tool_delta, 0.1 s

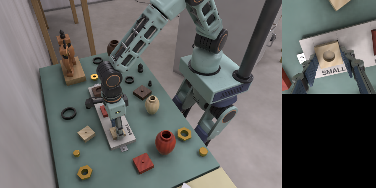R -98 721 531, 1 100 0, -40 0 91, 51. Base. Camera 1673, 0 70 71, 100 0 0

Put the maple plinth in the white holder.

R500500500500500500512
